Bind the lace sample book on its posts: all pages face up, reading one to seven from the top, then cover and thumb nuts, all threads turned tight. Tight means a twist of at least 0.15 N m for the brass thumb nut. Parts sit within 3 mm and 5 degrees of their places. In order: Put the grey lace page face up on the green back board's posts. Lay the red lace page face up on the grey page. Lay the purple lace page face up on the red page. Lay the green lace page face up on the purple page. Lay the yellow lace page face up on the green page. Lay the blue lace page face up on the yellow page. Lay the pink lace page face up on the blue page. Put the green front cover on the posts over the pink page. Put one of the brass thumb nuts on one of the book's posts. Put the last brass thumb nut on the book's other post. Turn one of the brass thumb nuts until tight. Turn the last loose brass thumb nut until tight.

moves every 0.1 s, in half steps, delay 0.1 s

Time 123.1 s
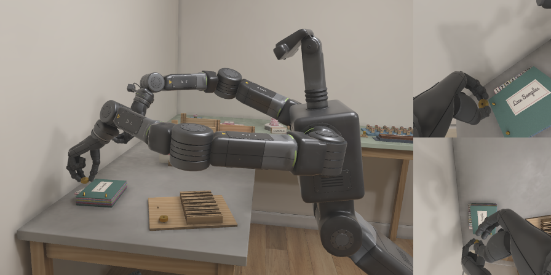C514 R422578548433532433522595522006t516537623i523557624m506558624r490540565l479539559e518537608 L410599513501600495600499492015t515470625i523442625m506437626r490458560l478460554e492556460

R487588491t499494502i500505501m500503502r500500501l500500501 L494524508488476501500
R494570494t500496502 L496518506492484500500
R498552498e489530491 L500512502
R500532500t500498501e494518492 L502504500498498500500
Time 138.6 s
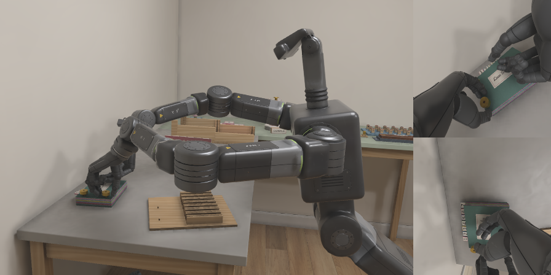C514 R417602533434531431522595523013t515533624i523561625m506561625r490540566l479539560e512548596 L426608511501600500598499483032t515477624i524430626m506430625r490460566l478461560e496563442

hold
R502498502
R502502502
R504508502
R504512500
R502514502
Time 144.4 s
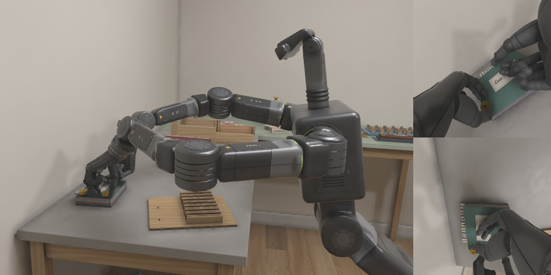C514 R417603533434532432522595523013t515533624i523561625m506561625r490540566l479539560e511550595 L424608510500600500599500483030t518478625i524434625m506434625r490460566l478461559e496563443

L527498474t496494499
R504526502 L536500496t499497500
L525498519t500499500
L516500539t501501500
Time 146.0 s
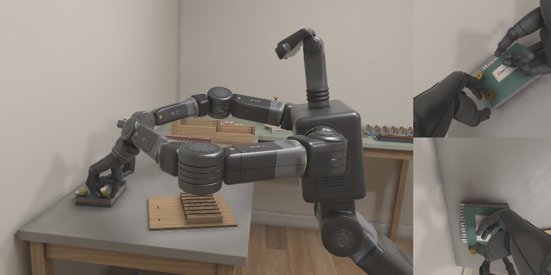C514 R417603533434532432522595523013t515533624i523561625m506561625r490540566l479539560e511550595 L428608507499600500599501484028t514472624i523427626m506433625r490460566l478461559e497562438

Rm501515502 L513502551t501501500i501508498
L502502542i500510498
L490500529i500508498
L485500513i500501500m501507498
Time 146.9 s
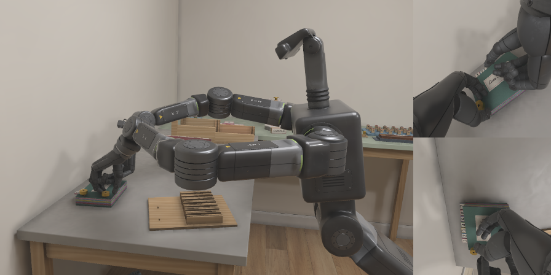C514 R417603533434532432522595523013t515533624i523561625m506561625r490540566l479539560e511550595 L427608515500600500599500484025t515473624i524433626m506434625r490460566l478461559e495563445

L492500500m500499500
L484502497
L481502485
L485500475
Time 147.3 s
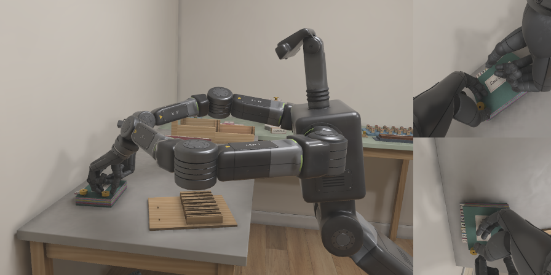C514 R417603533434532432522595523013t515533624i523561625m506561625r490540566l479539560e511550594 L425609514500600500599500483026t515474624i524433626m506433625r490460566l478461559e495563445

L490500467
L498500462t495496500e510496469
L516500467500500502500t494493499e514494461
L533498480t496493499
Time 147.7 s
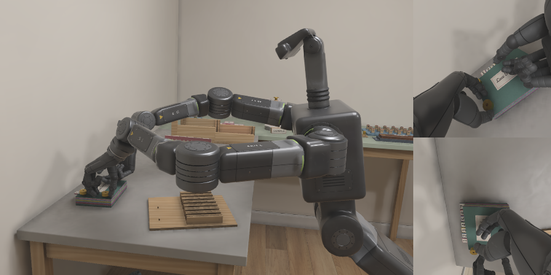C514 R417603533434532432522595523013t515533624i523561625m506561625r490540566l479539560e511550595 L424609508500600500599500484028t516476625i524433626m506433625r490460566l478461559e497563440

L532500506t500499500
L520500529
Rm500516502 L513502547
L509502550i500508499
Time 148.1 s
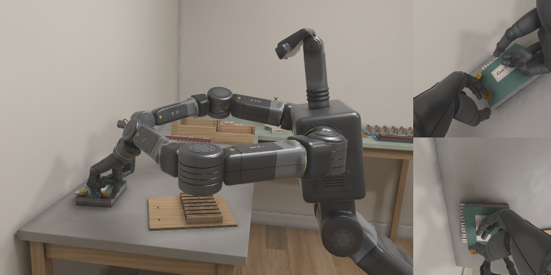C514 R417603533434533432523595524013t515533624i523561625m506561625r490540566l479539560e511550595 L428608509499600500599501484028t514473625i524427627m506432625r490460566l478461559e497563440

L490500533i500508498
L469500514i500503499m500506499
L465500492i500499500m500505500
L479500477m500501500
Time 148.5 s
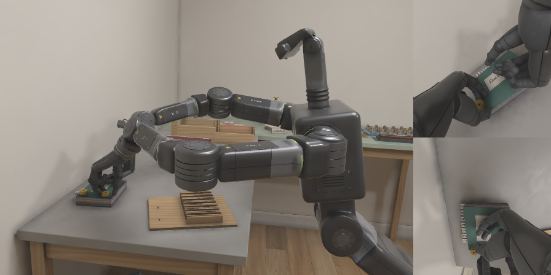C514 R417603533434532432522595523013t515533624i523561625m506561625r490540566l479539560e511550594 L425609514500600500599500483025t515474625i524435625m506433625r490460566l478461559e495563445

L490498467t499498499
Rm501516502 L498500462
L514500467t495493498e512494465
L533498480t496493498
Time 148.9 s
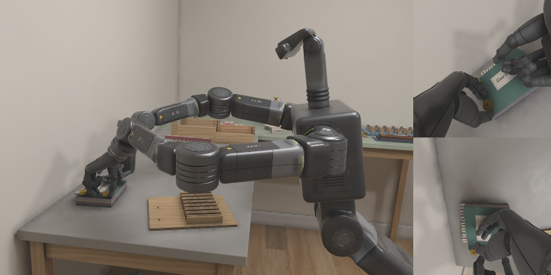C514 R417603533434532432522595523013t515533624i523561625m506561625r490540566l479539560e511550595 L424609508499600500599501483027t516476625i524433625m506433625r490460566l478461559e497563440

L532498506t499498500
L520500529t501501501
L513500547i500505499
L509500550t501501500i500508498
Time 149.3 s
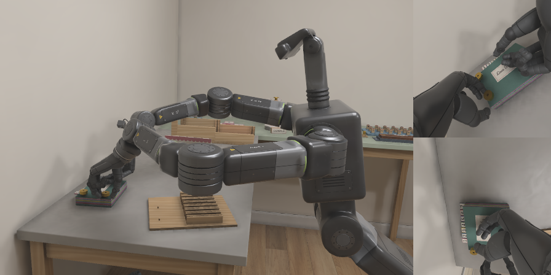C514 R417603533434533432523595524013t515533624i523561625m506561625r490540566l479539560e511550595 L428608509499600500599501484028t514473624i524427626m506433625r490460566l478461559e497563440

L488500535i500508499
L469502514i500503500m500506499
L467500490i500499500m500504499
L479500477i500498500m500501500
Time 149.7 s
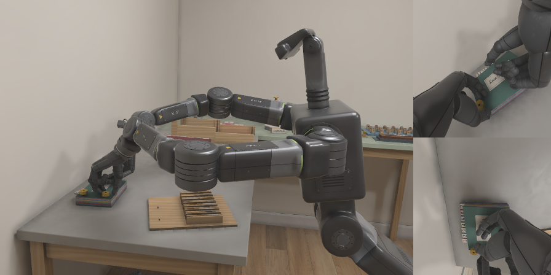C514 R417603533434532432522595523013t515533624i523561625m506561625r490540566l479539560e511550594 L425609514500600500599500483025t515474624i524435625m506433625r490460566l478461559e495563445

L488498467
L496500462t496496499m500499500e509494473
L516500467t495492499
L533498482t497492499
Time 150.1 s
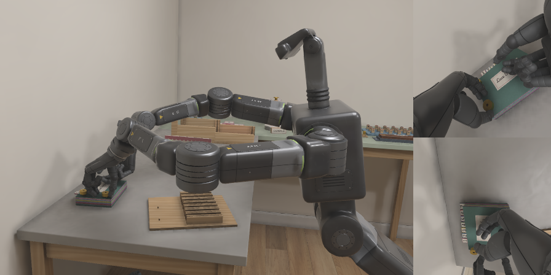C514 R417603533434532432522595523013t515533624i523561625m506561625r490540566l479539560e511550595 L424609508499600500599501484028t516476624i524433625m506433625r490460566l478461559e497563440

L532500506t500498500
L520500529t501501500
L513500545
L507500548i500508499
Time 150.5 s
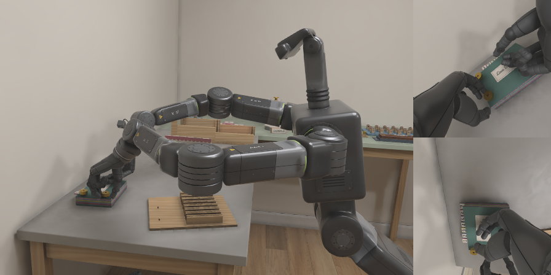C514 R417603533434533432523595524013t515533624i523561625m506561625r490540566l479539560e511550595 L428608509499600500599501484028t515472624i524427626m506432625r490460566l478461559e497563440

L488500533i499508499
L469500516i499503500m501506499
L467500492i500499500
L479500477
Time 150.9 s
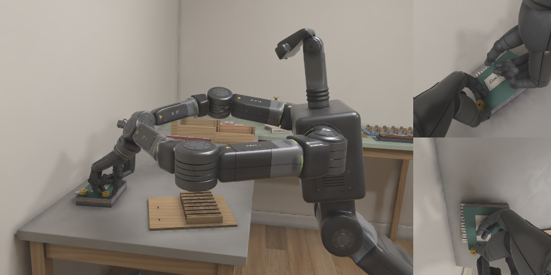C514 R417603533434532432522595523013t515533624i523561625m506561625r490540566l479539560e511550594 L425609514500600500599500483025t515474624i523435625m506433625r490460566l478461559e495563445

L488498465m500499500
L496500460t495496500m500499500e508494471
L514500467t494492499
L533500482t496492499
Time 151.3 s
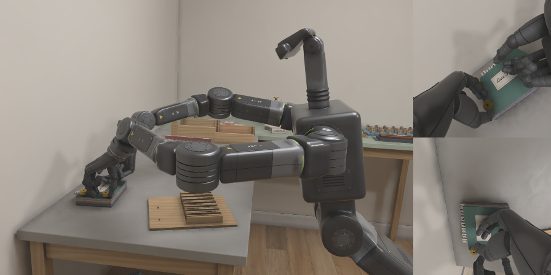C514 R417603533434532432522595523013t515533624i523561625m506561625r490540566l479539560e511550595 L424609508499600500599501484028t515476625i524433625m507433625r490460566l478461559e497563440

L532500506t500498500
L520500529t501501500
L513500545
L509500548i500507499
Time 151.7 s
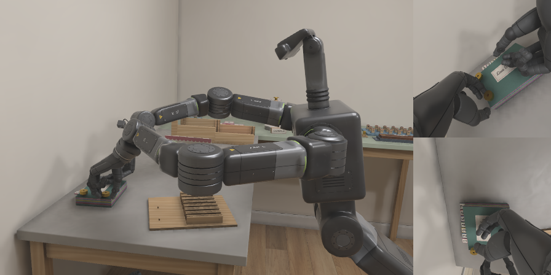C514 R417603533434533432523595524013t515533624i523561625m506561625r490540566l479539560e511550595 L428609509499600500599501484028t514472624i524427626m507433625r490460566l478461559e497563440

L488500533i499507499
L469500516m500506498
Rm500516503 L467500492i500499500
L479500477i500499500m500501500
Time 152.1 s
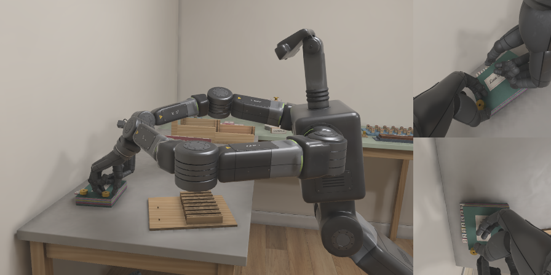C514 R417603533434532432522595523013t515533624i523561625m506561625r490540566l479539560e511550595 L425609514500600500599500483025t515474624i523435625m507433625r490460566l478461559e495563445

L488500465
L496500462t496495499e509494473
Rm501515501 L514500467t495492499
Rm501514501 L533498482t497492499
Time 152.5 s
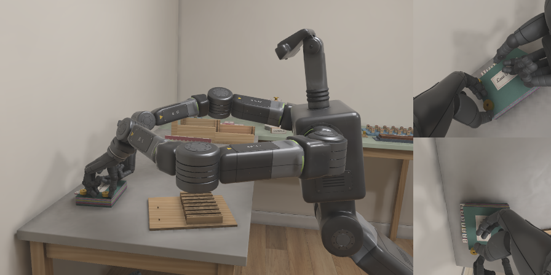C514 R417603533434532432522595523014t515533624i523561625m506562626r490540566l479539560e511550595 L423609508499600500599501484027t515476625i523433625m507433625r490460566l478461559e497563440

L534500506t500498500
L520500529t501501500
L513500545
L507500550i501507499
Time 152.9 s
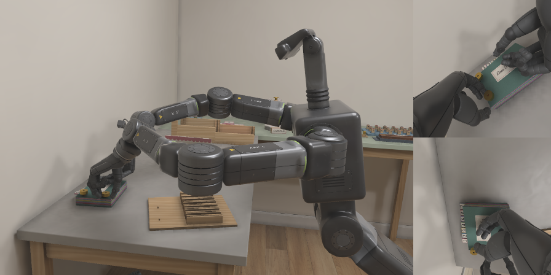C514 R417603533434533432523595524013t515533624i523561625m506561626r490540566l479539560e511550595 L428609509499600500599501484027t515472624i523427626m507433625r490460566l478461559e497563440

L488500535i500507499
Rm500514501 L469500514
L467500490i500499500m500503499
L479498477
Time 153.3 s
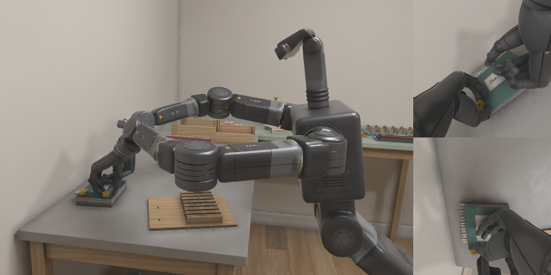C514 R417603533434532432522595523013t515533624i523561625m506561625r490540566l479539560e511550595 L425609514500600500599500483025t516474624i524435625m507433626r490460566l478461559e495564445

L488498467
L496500462t495495499e509494473
L516500467t494492499m500499500
Rm501516503 L533498480t496492499
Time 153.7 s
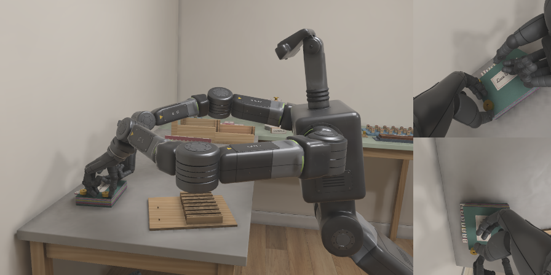C514 R417603533434532432522595523013t515533624i523561625m506560625r490540566l479539560e511550595 L424609508499600500599501484028t516476625i524433625m507433625r490460566l478461559e497563440

L532500506t500498500
L520500529t501501500
L513500545i500504500
L509500550i500507499
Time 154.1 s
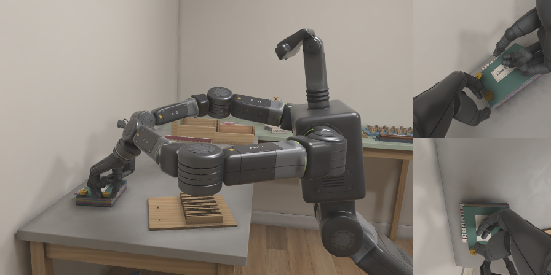C514 R417603533434533432522595524013t515533624i523561625m506561626r490540566l479539560e511550595 L428608509499600500599501484028t514473624i524427626m507432625r490460566l478461559e497563440

L496500536i499508499m500502500
L483500519i499503499m500506499
L484500505i500499500m500506499
Lm500502499
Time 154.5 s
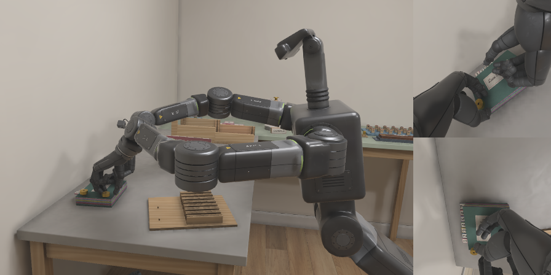C514 R417603533434532432522595523013t515533624i523561625m506561626r490540566l479539560e511550595 L427609515499600500599501484024t515473624i523435625m506433626r490460566l478461559e495563444

Lm500500499
Lm500499500
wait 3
Rm500515501 L498500502
hold
